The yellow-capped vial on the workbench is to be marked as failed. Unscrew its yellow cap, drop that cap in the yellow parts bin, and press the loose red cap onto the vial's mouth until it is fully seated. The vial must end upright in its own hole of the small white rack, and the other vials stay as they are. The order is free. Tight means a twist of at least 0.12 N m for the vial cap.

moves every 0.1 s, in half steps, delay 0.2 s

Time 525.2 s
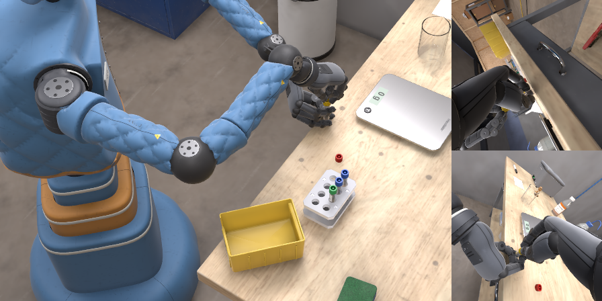C551 R537828549505600502588495548000t519544622i524556625m506557625r486543556e465790476 L540845549589529466538492592000t524458622i525439624m506468583r487453616e454801636

R484562495493466508500
R484562495493472508500e502518504 L506496503
R485562492494480510500e502514504
R485562494494488510500e498518501
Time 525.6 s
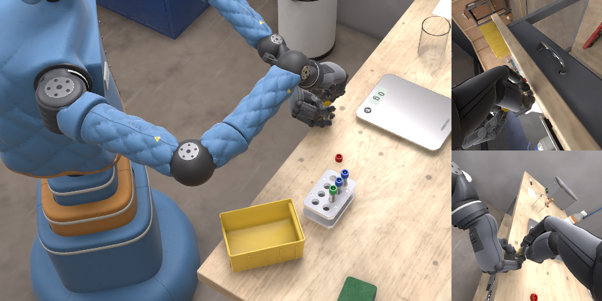C551 R537828549505600503575495566000t520544622i524556625m506557625r486543556e465790476 L540845549590529466538492592000t524458622i525439624m506468583r487454616e454801636

Le499496489
hold
hold
hold
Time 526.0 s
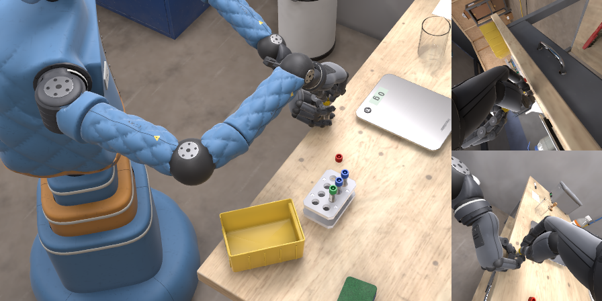C551 R537828549504600503573494569000t520544622i524556625m506557625r486543556e465790476 L540845549590529466538492592000t524458622i525438624m506468583r487454616e454801636

R485560492491500509500 L505498502499500503500
R486560492491504509500 L504498503500500500500
R490558490493506508500 L502498504499500498500
R492556489493508508500 L502498504498500496500
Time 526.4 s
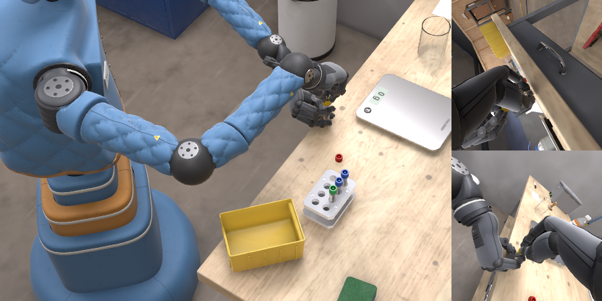C551 R537828549504600503574495568000t519544622i524556625m506557625r486543556e465790476 L540845549590528466538492592000t524458622i525439624m506468583r487453616e454802636

R492554489493508508500 L500498504496500497500
R493552488493510508500 L500498504496500497500
R493552488492518507500 L499498503498500496500
R493552488492528507500 L497498504m500497507
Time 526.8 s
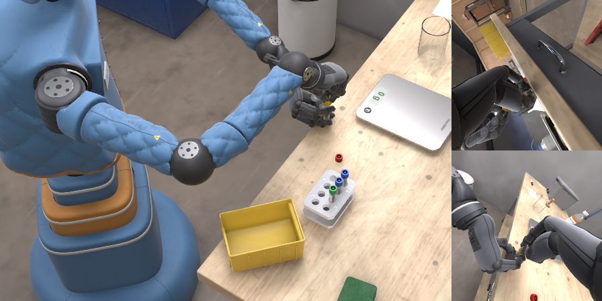C551 R538828549503600503578495563000t519544622i524556625m506557625r486543556e464790476 L540845550591524466537492592000t525457622i525438624m506467584r487452617e454805638

R492552489493534508500 Lm500495509
R492552489493536508500 L497500504498502501500t501483492r501511493
R494550489492538507500
R494550489492534507500
